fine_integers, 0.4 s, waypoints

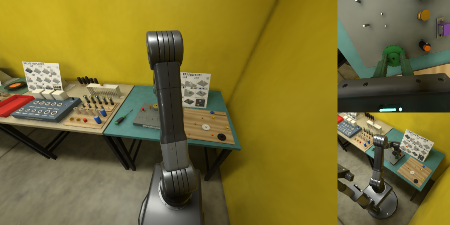R 524 98 932, 0 0 -100, 97 -22 0, 26. Base. Head 8 43. Camera -87 12 1527, 72 10 -69, 14 -99 0
52418,9849,93164,-24569,-19548,11,2641,0,0,0,1409,7590

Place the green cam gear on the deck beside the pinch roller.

52449,9685,93089,-24566,-19550,8,107,9,1,-1,1401,7587
